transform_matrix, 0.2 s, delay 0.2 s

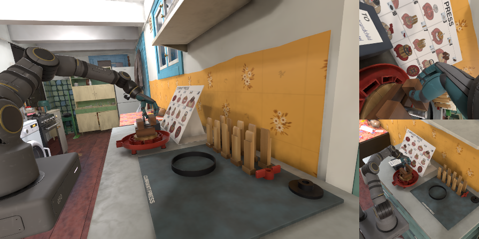R 469 342 139, 0 -35 -94, 100 1 0, 21, tips 12 21 104, 17 54 105, 3 55 105. Base. Camera 353 -484 282, 29 93 -20, 95 -31 -8
matrix: -0.009 1.000 0.005 0.469 0.938 0.010 -0.345 0.342 -0.345 0.001 -0.938 0.139; gripper: 0.021; thumb: 0.012 0.021 0.104; index: 0.017 0.054 0.105; middle: 0.003 0.055 0.105
base: 0.000 0.000 0.000

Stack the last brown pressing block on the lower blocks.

matrix: -0.015 1.000 0.011 0.466 0.929 0.018 -0.371 0.344 -0.371 0.005 -0.929 0.125; gripper: 0.006; thumb: 0.013 0.039 0.099; index: 0.017 0.041 0.101; middle: 0.004 0.051 0.104
